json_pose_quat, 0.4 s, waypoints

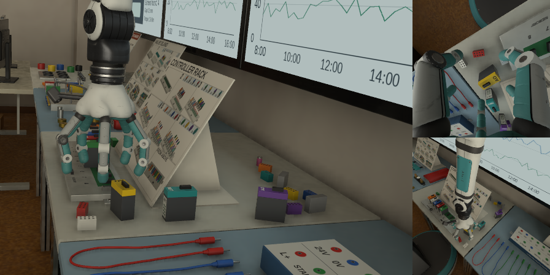R 240 -313 882, 0 -3 -100, 99 17 0, 113, tips 0 -65 147, 61 -20 147, 38 52 147, -38 52 147, -61 -20 147. Base. Camera 124 -1185 1160, 32 92 -24, 95 -31 9
{"arm": {"position": [0.240, -0.313, 0.882], "rotation": [0.011, 0.645, 0.764, -0.012], "gripper": 0.113, "thumb": [0.000, -0.065, 0.147], "index": [0.061, -0.020, 0.147], "middle": [0.038, 0.052, 0.147], "ring": [-0.038, 0.052, 0.147], "little": [-0.061, -0.020, 0.147]}, "base": [0.000, 0.000, 0.000]}

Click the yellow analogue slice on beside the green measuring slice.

{"arm": {"position": [0.228, -0.317, 0.871], "rotation": [0.000, 0.632, 0.775, 0.002], "gripper": 0.126, "thumb": [0.000, -0.071, 0.147], "index": [0.068, -0.022, 0.146], "middle": [0.041, 0.057, 0.147], "ring": [-0.042, 0.057, 0.147], "little": [-0.068, -0.022, 0.147]}}
